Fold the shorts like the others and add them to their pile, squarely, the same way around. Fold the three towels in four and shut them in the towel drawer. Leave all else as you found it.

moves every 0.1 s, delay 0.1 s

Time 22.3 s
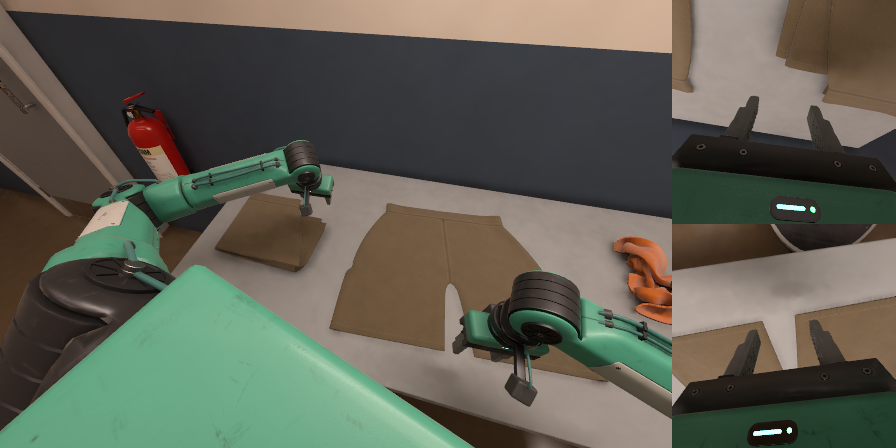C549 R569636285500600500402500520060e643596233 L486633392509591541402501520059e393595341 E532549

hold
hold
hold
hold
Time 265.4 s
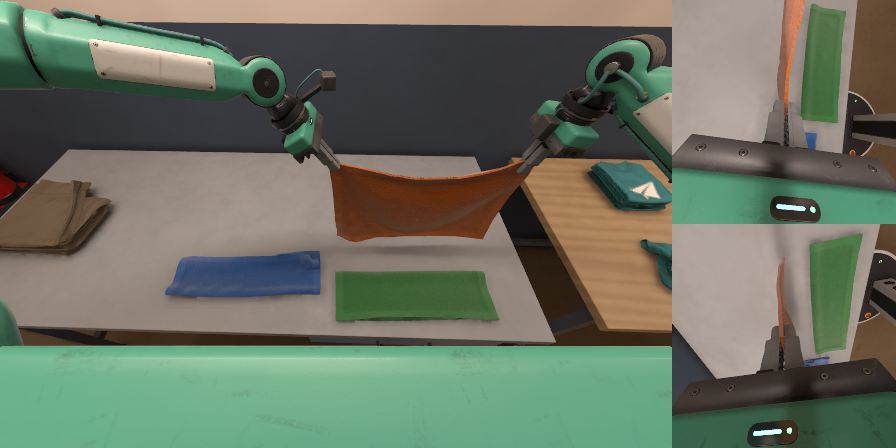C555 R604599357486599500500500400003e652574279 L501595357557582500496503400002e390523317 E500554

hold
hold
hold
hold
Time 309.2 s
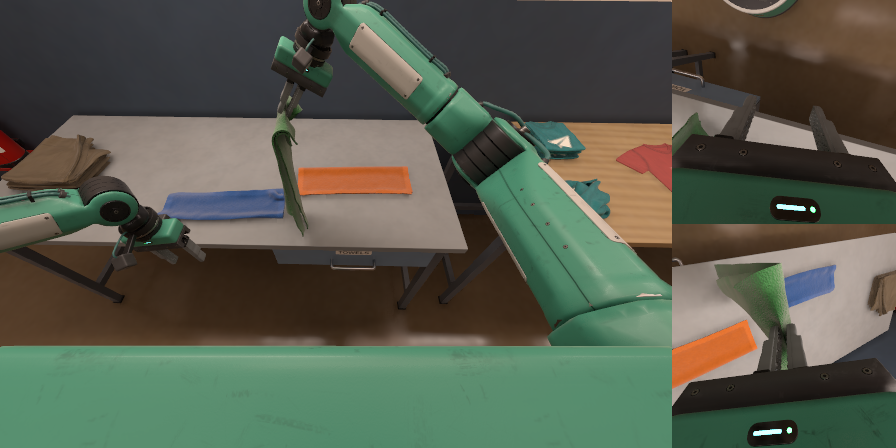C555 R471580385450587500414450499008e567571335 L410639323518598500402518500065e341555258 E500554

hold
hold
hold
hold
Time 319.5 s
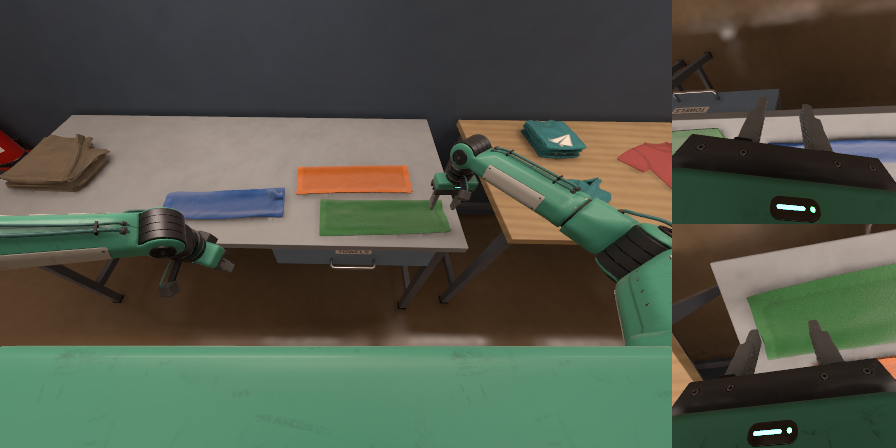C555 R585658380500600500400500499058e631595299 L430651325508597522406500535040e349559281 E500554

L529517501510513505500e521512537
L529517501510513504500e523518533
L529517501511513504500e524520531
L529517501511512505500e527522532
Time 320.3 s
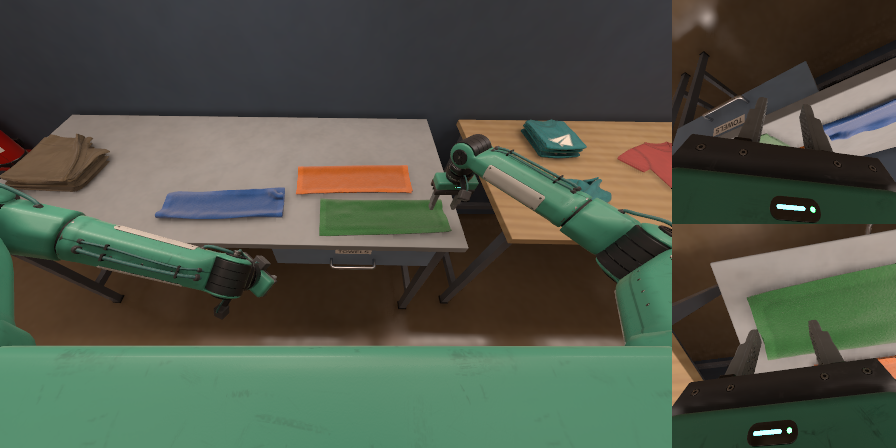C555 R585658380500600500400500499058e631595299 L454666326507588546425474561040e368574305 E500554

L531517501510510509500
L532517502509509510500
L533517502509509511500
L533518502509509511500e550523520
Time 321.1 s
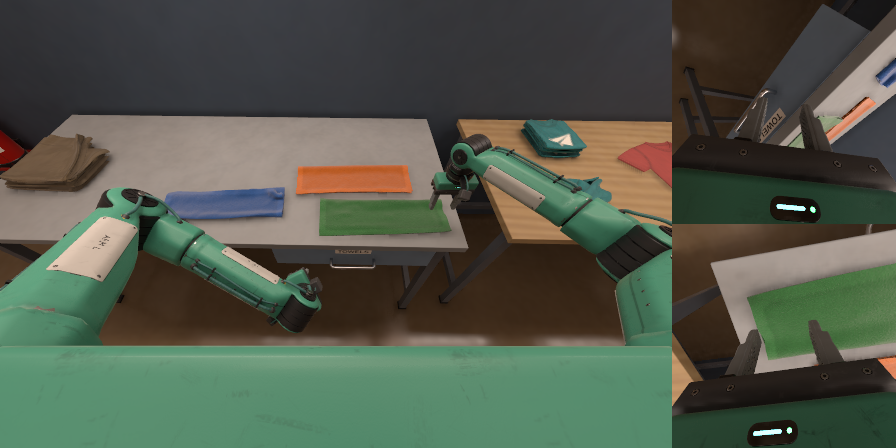C555 R585658380500600500400500499058e631595299 L482682329501574567457439567040e405598321 E500554

L533520504509509511500
L532520505509509510500e540522496
L532521506509509510500e534525490
L531523509509508509500e532525486
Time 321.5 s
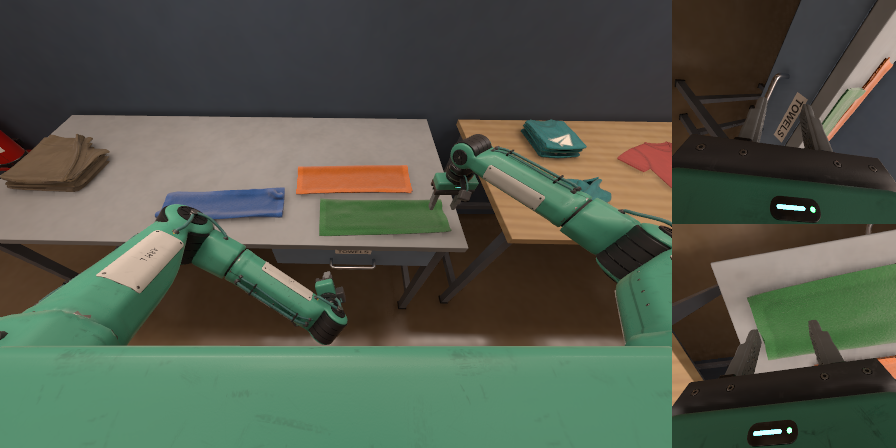C555 R585658380500600500400500499058e631595299 L499692332499563578479424561040e426613318 E500554

L530524513509507509500e529526483
L529525517508507509500e531523484
L527525518507506508500e530520484
L517515512505504504500e519512489
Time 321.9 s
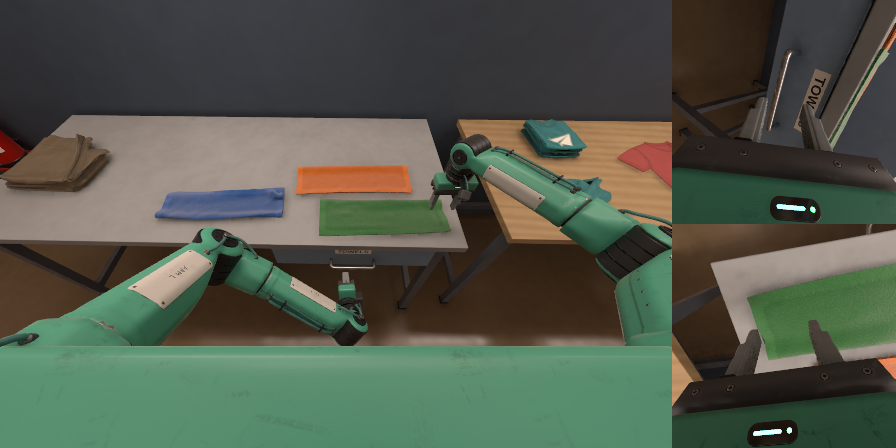C555 R585658380500600500400500499058e631595299 L510701337499554584495416553040e437621313 E500554

hold
hold
L498499499
hold
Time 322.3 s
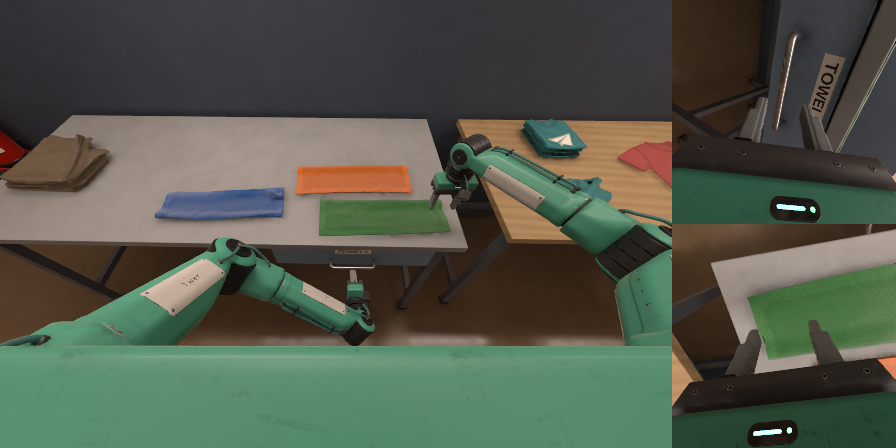C555 R585658380500600500400500499058e630595299 L514705340500550587500413550040e441624310 E500554

hold
hold
L498499500
hold
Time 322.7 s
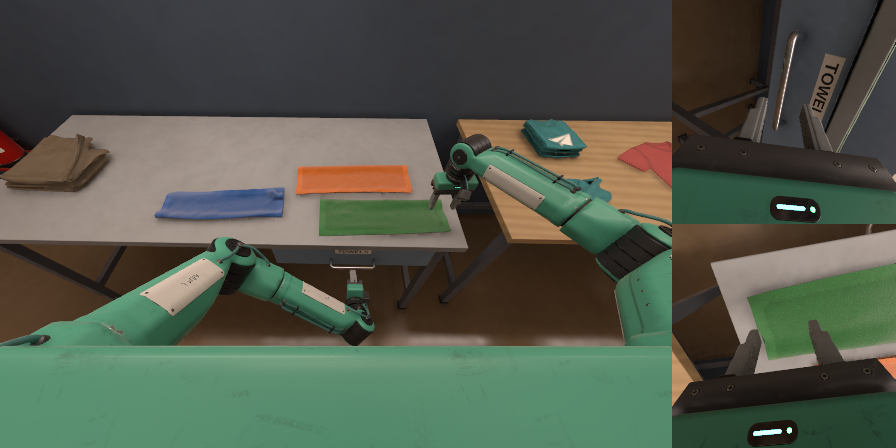C555 R585658380500600500400500499058e630595299 L514705340500550587500413550040e441624310 E500554

hold
hold
L500505507500500500492
L500511514
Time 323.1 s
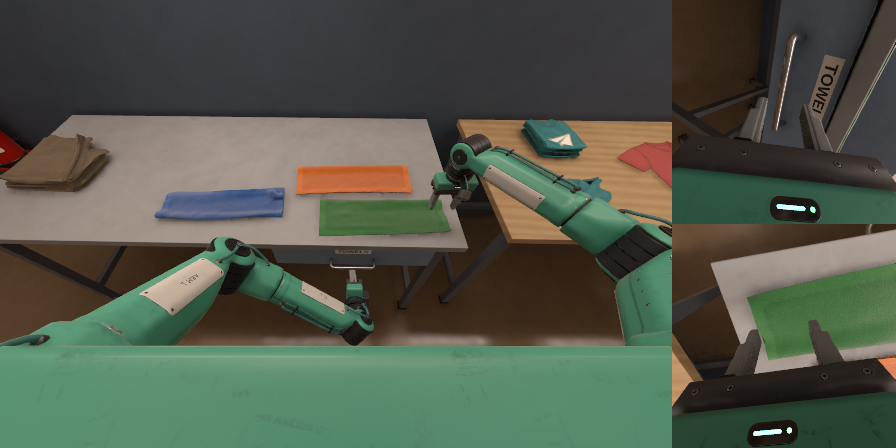C555 R585658380500600500400500499058e631595299 L514705341500550587500413550040e441624310 E500554

L500512518
L500511518
L499511518
L499511518
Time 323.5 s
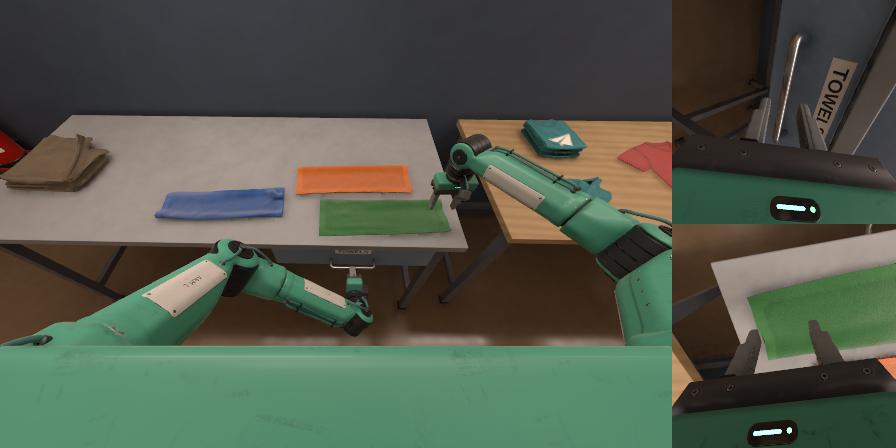C555 R585658380500600500400500499058e631595299 L515711348500550587500413550032e443625309 E500554

L499510519500500500500
L499509518e510500499
L500505510
L500501503
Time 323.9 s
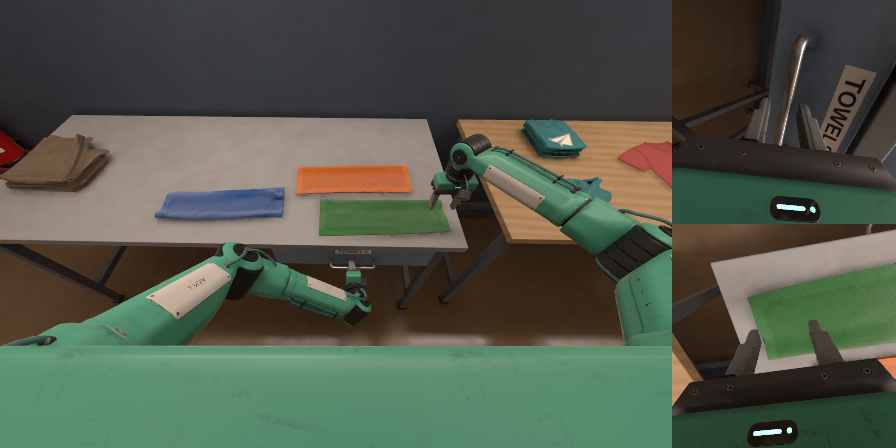C555 R585658380500600500400500499058e631595299 L514716356499550587500413550032e446625308 E500554

hold
hold
L499499499500500500468
hold
L499499499
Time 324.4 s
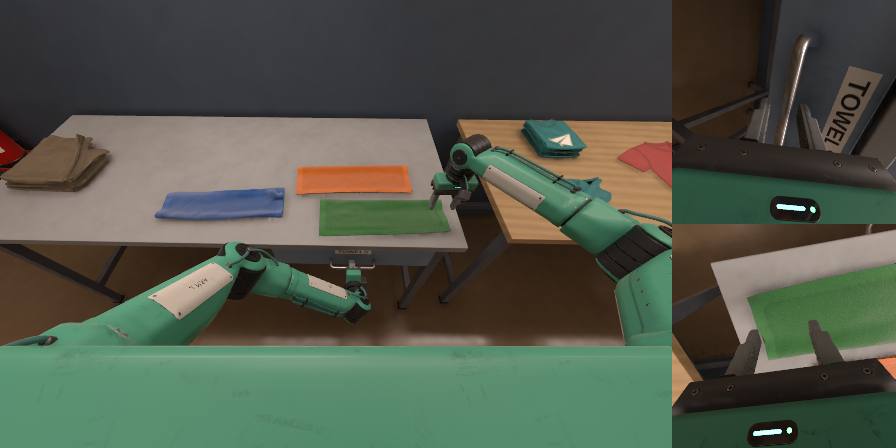C555 R585658380500600500400500499058e631595299 L514716357500550587500413550024e447625308 E500554

hold
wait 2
L499500497
L499500495
L499500491
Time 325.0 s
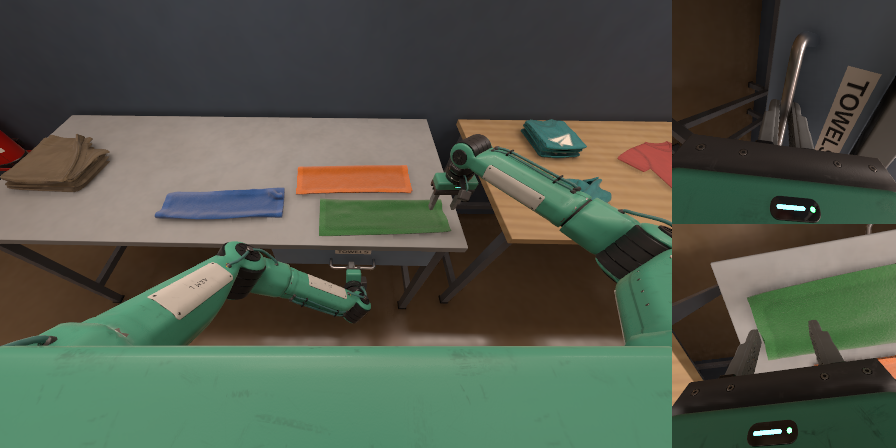C555 R585659380500600500400500499058e630595299 L514716357499550587500413550012e446625308 E500554

L499500487
L499500484
L499500482
L499500479
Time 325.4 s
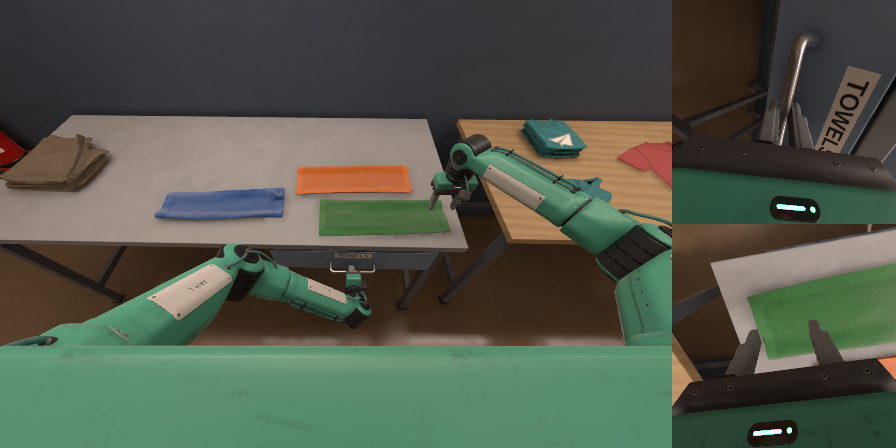C555 R585658380500600500400500499058e631595299 L514716352499550587500413550012e446626307 E500554

L499500477
L499500475
L499500474
L499500474
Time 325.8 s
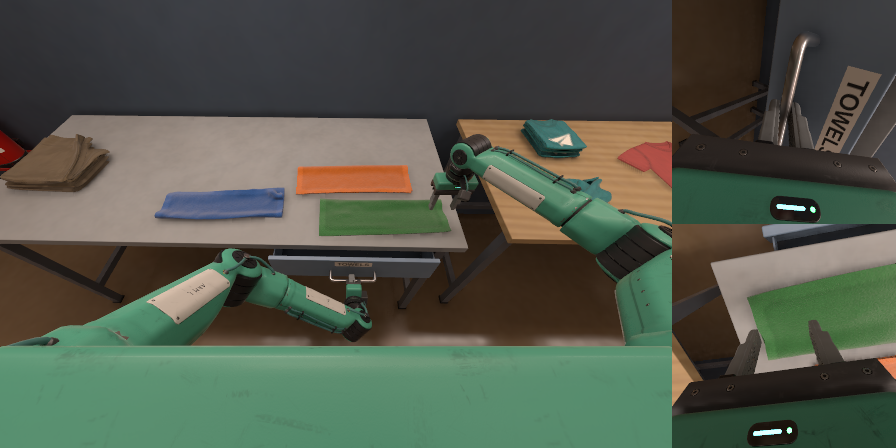C555 R585658380500600500400500499058e631595299 L514716343499550587500413550012e444628305 E500554

L499500474
L499500475
L499500475
L499500474
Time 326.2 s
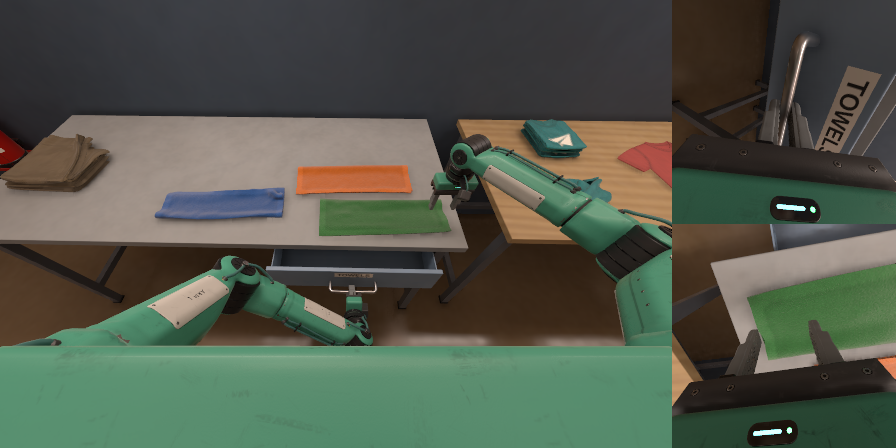C555 R585658380500600500400500499058e631595299 L514716333499550587500413550012e443631302 E500554

L499500474
L499500475
L499500475
L499500475
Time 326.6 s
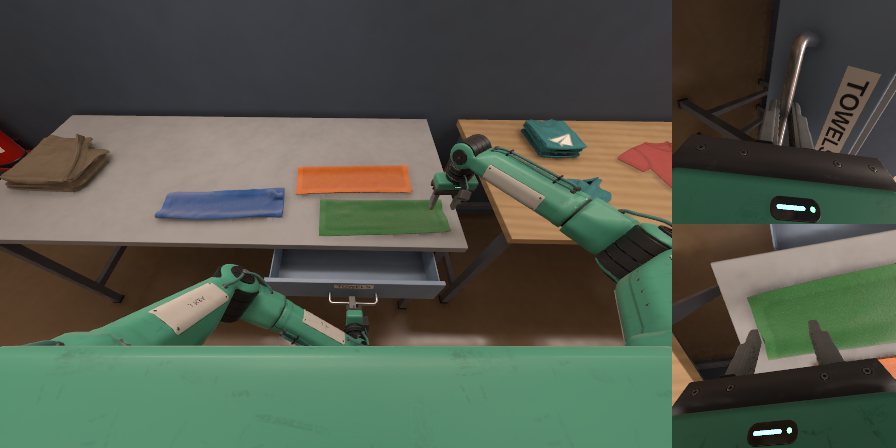C555 R585658380500600500400500499058e631595299 L514716323499550587500413550012e442634299 E500554

L499500474
L499500476
L499500478
L499500481
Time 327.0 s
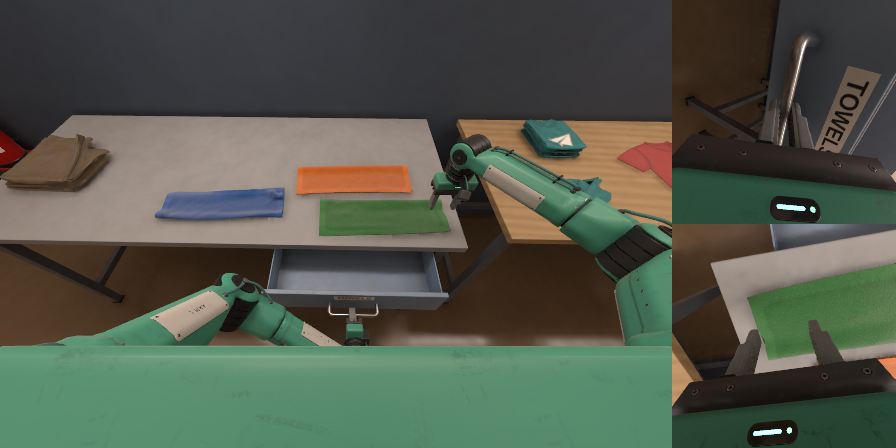C555 R585658380500600500400500499058e631595299 L514716313499550587500413550012e442638294 E500554

L499500484
L500500488
L500500490
L500500493
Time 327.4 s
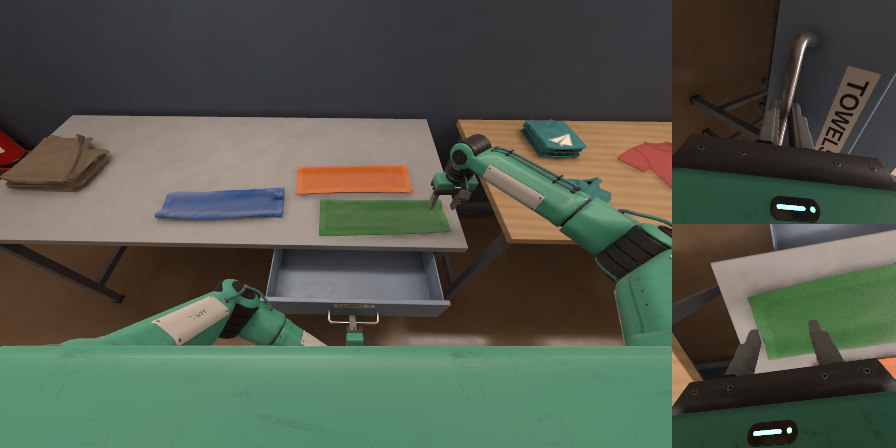C555 R585658380500600500400500499058e631595299 L514716308499550587500413550012e442639292 E500554

hold
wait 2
L500500497
L500500495
L500500493
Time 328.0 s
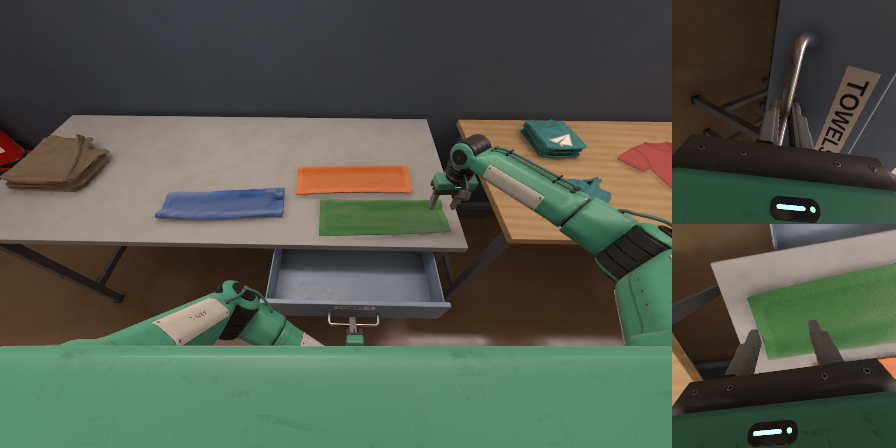C555 R585658380500600500400500499058e631595299 L514716307499550587500413550012e442640292 E500554

L500500492
L500500492
L500500492
L500500493
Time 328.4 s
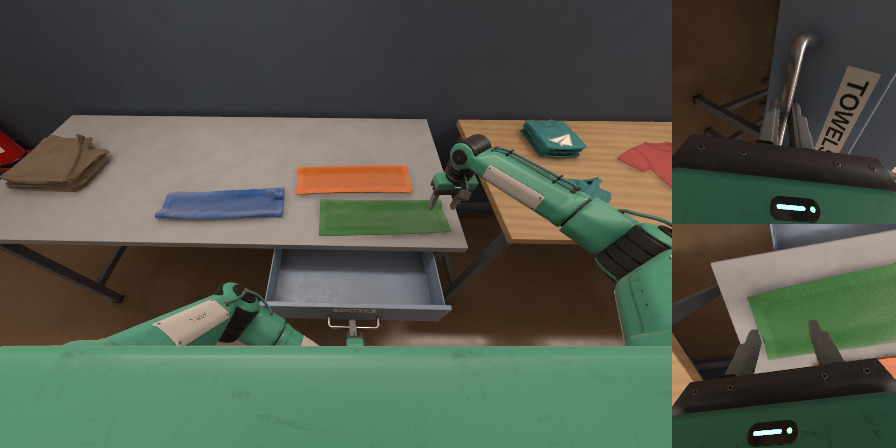C555 R585658380500600500400500499058e631595299 L514716305499550587500413550012e442640291 E500554

L500500492
L500500492
L500500492
L500499493
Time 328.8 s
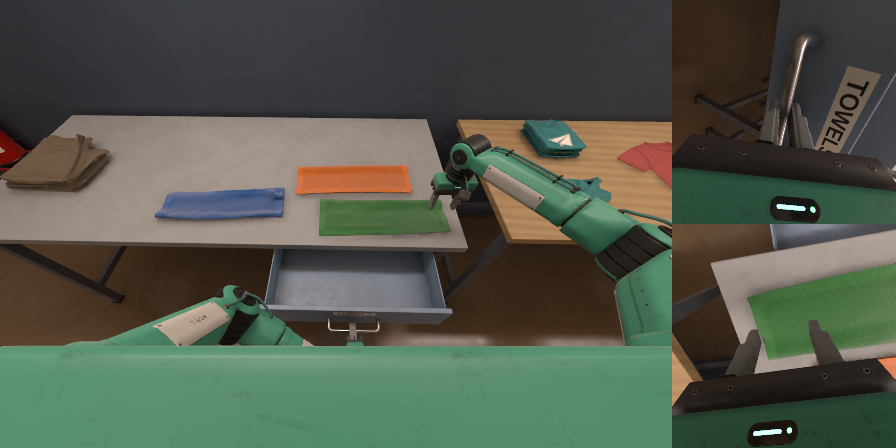C555 R585658380500600500400500499058e631595299 L513716302499550587500413550012e443641289 E500554

L500499493
L500499493
L500499492
L500499492
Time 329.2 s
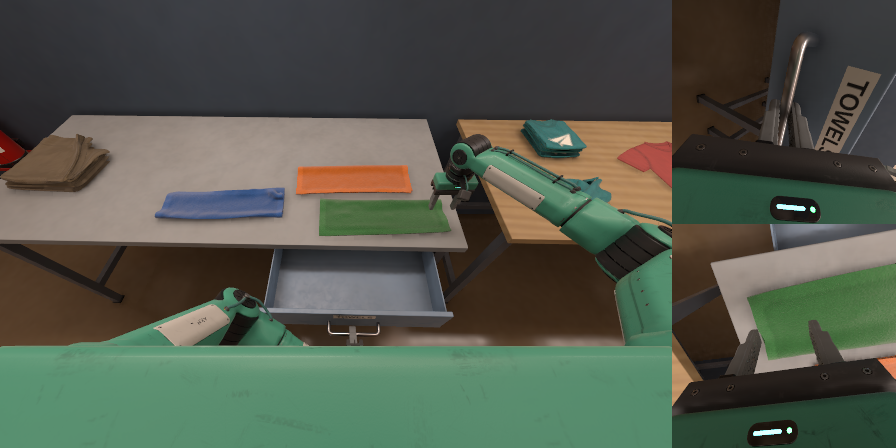C555 R585658380500600500400500499058e631595299 L513716300499550587500413550012e443642288 E500554

L500499492
L500499493
L500499492
L500499492
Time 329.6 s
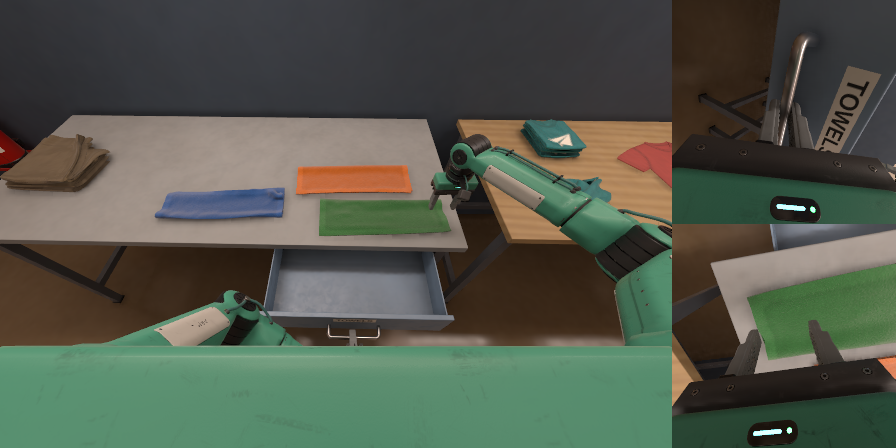C555 R585658380500600500400500499058e631595299 L513716297499550587500413550012e443643287 E500554

L500499492
L500499493
L500499493
L500499492
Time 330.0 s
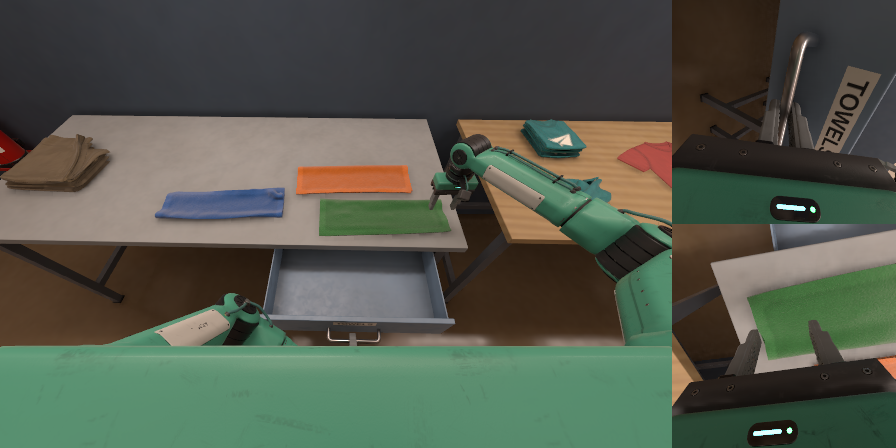C555 R585658380500600500400500499058e631595299 L513716295499550587500413550012e443643285 E500554

L500499492
L500499492
L500499492
L500499492
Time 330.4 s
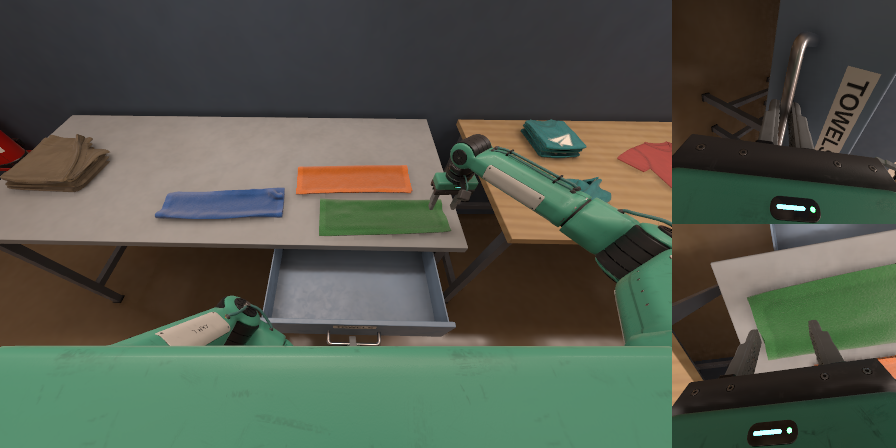C555 R585658380500600500400500499058e631595299 L513716292499550587500413550012e443644284 E500554

L500499492
L500499492
L500499492
L500499492
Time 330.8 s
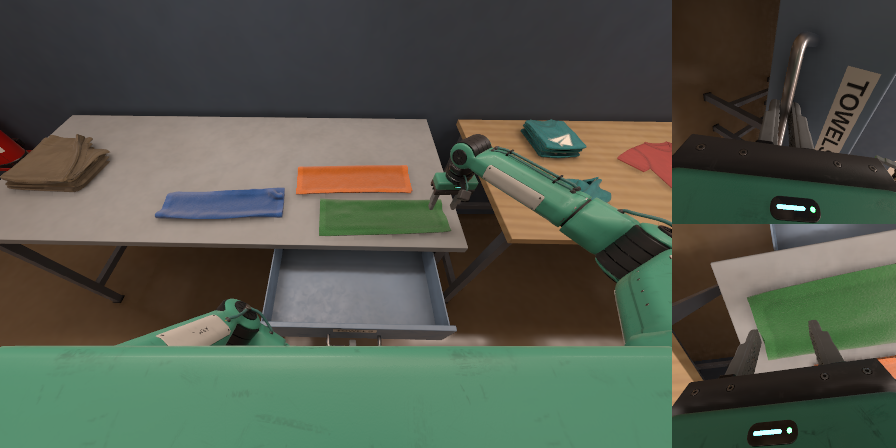C555 R585658380500600500400500499058e630595299 L513716290499550587500413550012e443645282 E500554

L500499492
L500499492
L500499492
L500499493
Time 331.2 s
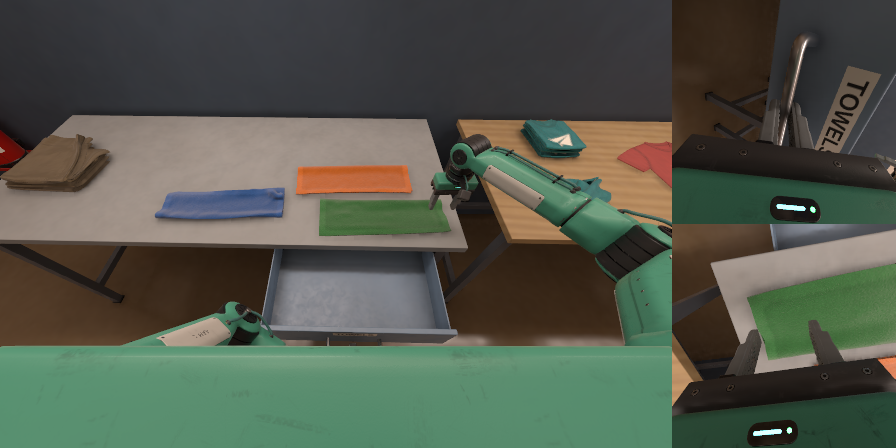C555 R585658380500600500400500499058e630595299 L513716287499550587500413550012e443646281 E500554

L500499493
L500499493
L500499492
L500499492
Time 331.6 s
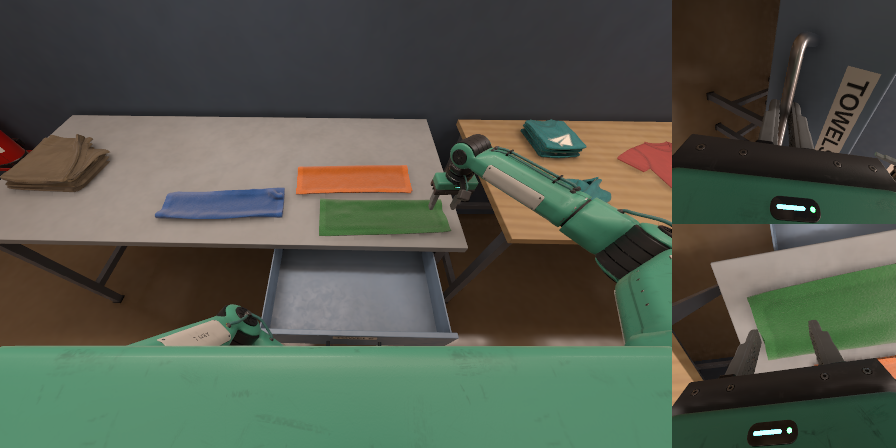C555 R585658380500600500400500499058e630595299 L513716285499550587500413550012e443646280 E500554

L500499492
L500499494
L500499496
hold
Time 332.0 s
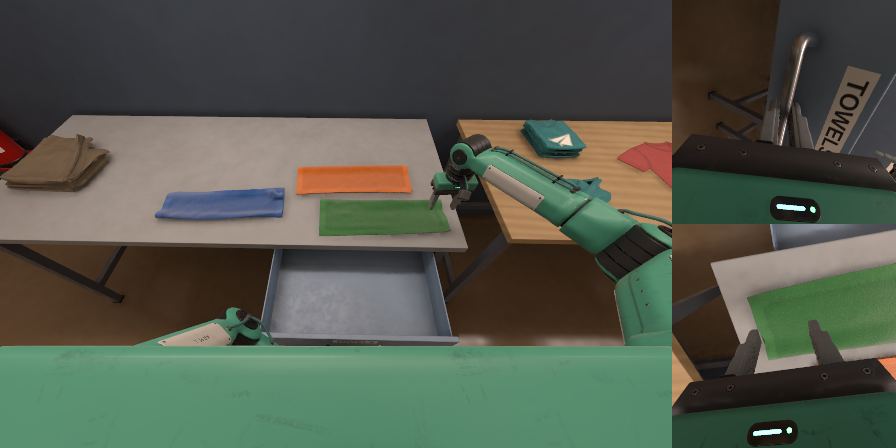C555 R585658380500600500400500499058e630595299 L513716283499550587500413550012e444647279 E500554

hold
L500499498500500500522
hold
hold
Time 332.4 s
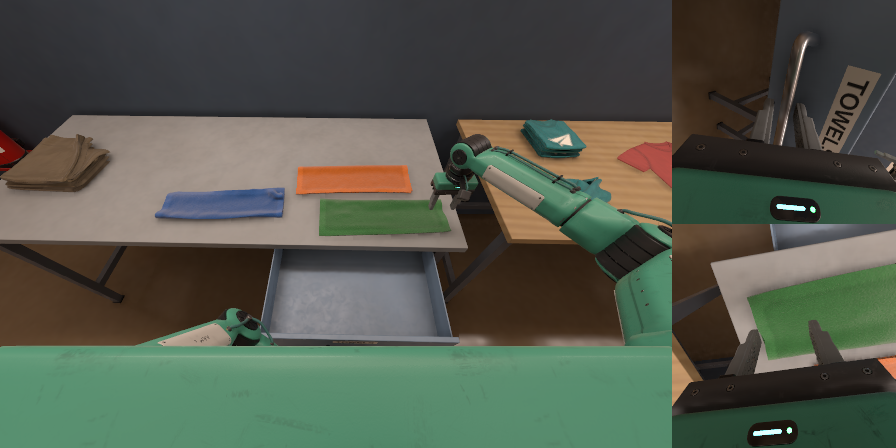C555 R585658380500600500400500499058e630595299 L513716282499550587500413550033e444647278 E500554

hold
hold
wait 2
R499498499500500500507 L497488480e489507485
L495476463500500499500e478514470
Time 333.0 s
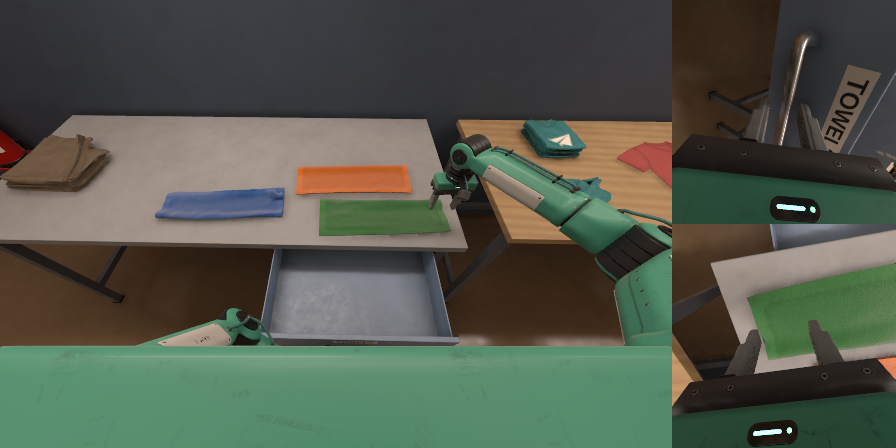C555 R585658380500600500400500499058e630595299 L513716282499550587500413550034e444647279 E500554

L491467468e472512472
R496497499 L488461487501500499500e469506482
R493497500 L484455500502500498500e463502486
R489497501 L480451505503499498500e459501483
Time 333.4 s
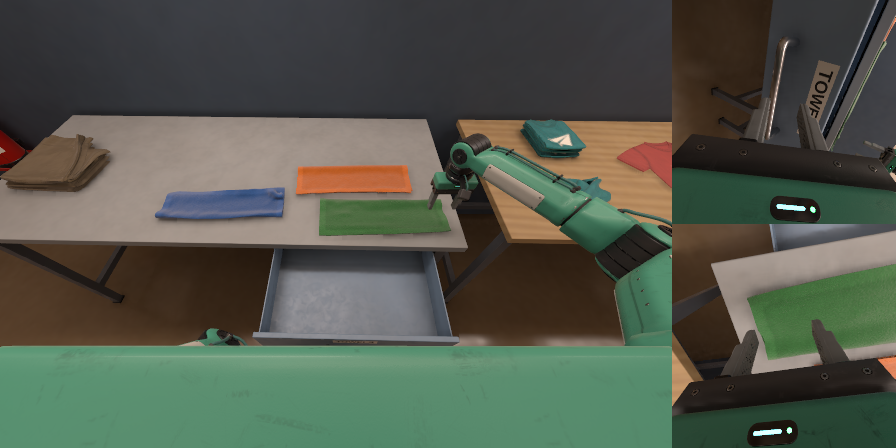C555 R585658381500600500400500499065e630595300 L510703272500550586499414550034e433651269 E500554

R487496500 L477454507503499498500e458500479
R487495499 L476461508502498497500e458498475
R489495499 L474471512499496495500e458496474
R490495500 L473479517496494492500e459493473
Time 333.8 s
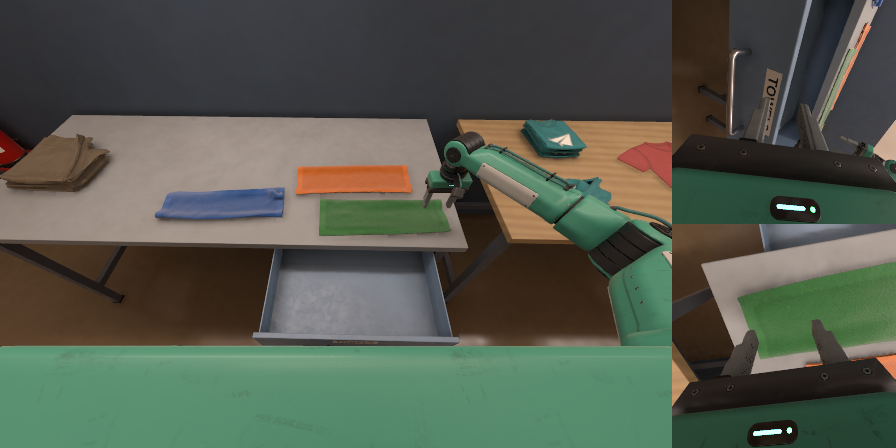C555 R580657381500600500400500499065e628595302 L500683275500549587494413549034e411651257 E500554

R489496500 L471485524494493491500e459491474
R488496500 L469488529494493491500e462487488
R489496499 L467490534494493491500
R489495500 L467491538494493491500
